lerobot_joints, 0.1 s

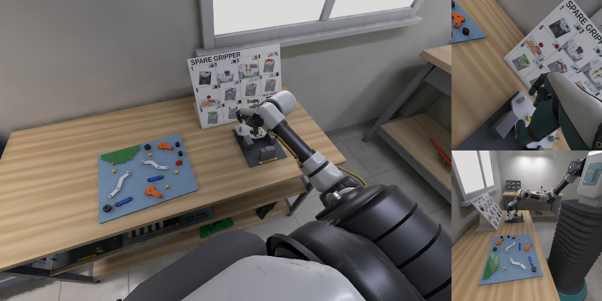R joints 5 39 103 39 -64 2, 486 -402 904, 7 0 -100, 99 12 7, 33, tips 16 13 113, 15 80 112, 6 44 75, -10 40 66, -21 39 60. Torso joints 400. Base. Head -31 53. Camera 59 -44 1494, 51 -31 -80, -52 -85 0
{"j1.pos": 5.4, "j2.pos": 38.9, "j3.pos": 102.9, "j4.pos": 38.9, "j5.pos": -63.9, "j6.pos": 1.6, "grip.pos": 35, "thumb_x.pos": 15.8, "thumb_y.pos": 13.2, "thumb_z.pos": 113.0, "index_x.pos": 15.4, "index_y.pos": 79.6, "index_z.pos": 112.1, "middle_x.pos": 6.3, "middle_y.pos": 43.7, "middle_z.pos": 74.7, "ring_x.pos": -9.6, "ring_y.pos": 39.8, "ring_z.pos": 65.6, "little_x.pos": -21.4, "little_y.pos": 38.6, "little_z.pos": 59.6, "t1.pos": 399.8, "forward.pos": 0.0, "left.pos": 0.0, "turn_left.pos": 0.0, "pan.pos": -31.4, "tilt.pos": 52.8}

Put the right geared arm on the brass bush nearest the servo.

{"j1.pos": 9.0, "j2.pos": 33.0, "j3.pos": 101.7, "j4.pos": 36.8, "j5.pos": -67.4, "j6.pos": -3.8, "grip.pos": 20, "thumb_x.pos": 17.3, "thumb_y.pos": 26.2, "thumb_z.pos": 106.4, "index_x.pos": 17.0, "index_y.pos": 69.8, "index_z.pos": 107.7, "middle_x.pos": 5.9, "middle_y.pos": 44.0, "middle_z.pos": 74.8, "ring_x.pos": -9.6, "ring_y.pos": 40.0, "ring_z.pos": 65.2, "little_x.pos": -20.9, "little_y.pos": 39.3, "little_z.pos": 58.9, "t1.pos": 399.8, "forward.pos": 0.0, "left.pos": 0.0, "turn_left.pos": 0.0, "pan.pos": -31.3, "tilt.pos": 52.8}
